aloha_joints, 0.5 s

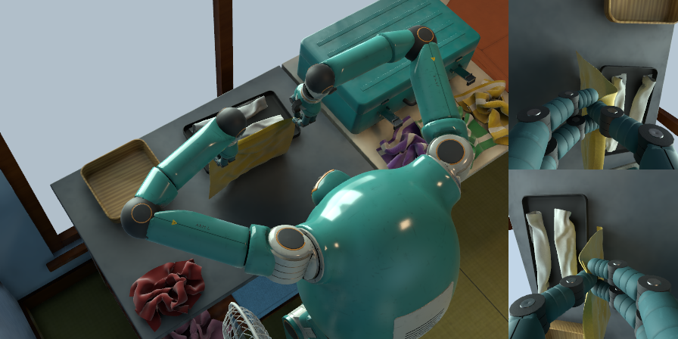R joints 102 51 -68 119 88 -93 -89, 413 -65 1049, 27 0 -96, -96 1 -27, 0, tips 0 -5 145, 12 3 146, -12 5 147. L joints 90 72 -58 127 -91 92 75, 415 188 1050, 28 0 -96, 96 -1 28, 0, tips 0 3 144, 12 -4 147, -12 3 145. Torso joints 475. Base. Camera -393 620 2466, 43 -29 -85, -53 -85 2
[1.571, 1.257, -1.011, 2.224, -1.594, 1.603, 1.313, 0.00, 0.000, 0.003, 0.144, 0.012, -0.004, 0.147, -0.012, 0.003, 0.145, 1.789, 0.886, -1.184, 2.075, 1.537, -1.617, -1.553, 0.00, 0.000, -0.005, 0.145, 0.012, 0.003, 0.146, -0.012, 0.005, 0.147, 0.475, 0.000, 0.000, 0.000]

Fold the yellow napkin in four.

[1.640, 1.248, -0.978, 2.159, -1.608, 1.640, 1.270, 0.00, 0.000, -0.020, 0.130, 0.012, 0.019, 0.135, -0.012, 0.018, 0.135, 1.855, 0.902, -1.158, 2.021, 1.519, -1.638, -1.607, 0.00, 0.000, 0.020, 0.129, 0.012, -0.016, 0.135, -0.012, -0.018, 0.134, 0.475, 0.000, 0.000, 0.000]
